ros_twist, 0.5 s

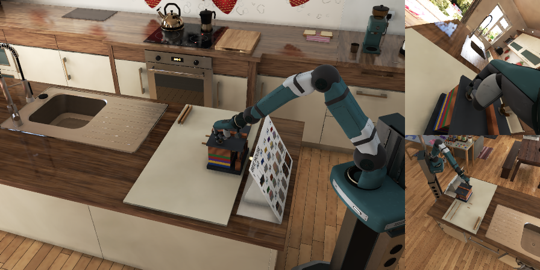R 480 -471 189, 13 -16 -98, 64 -74 21, 0, tips 21 44 80, 18 46 124, 6 44 74. Base. Camera 963 814 1227, -24 -77 -59, -95 32 -2

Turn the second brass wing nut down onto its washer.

twist: {linear: {x: -0.043, y: -0.038, z: 0.000}, angular: {x: 0.01, y: 0.00, z: -0.09}}
gripper: {position: 0.000}
thumb: {thumb_x: 0.000, thumb_y: 0.000, thumb_z: 0.000}
index: {index_x: 0.001, index_y: 0.001, index_z: -0.002}
middle: {middle_x: 0.000, middle_y: 0.000, middle_z: 0.000}
cmd_vel: {linear: {x: 0.000, y: 0.000}, angular: {z: 0.002}}
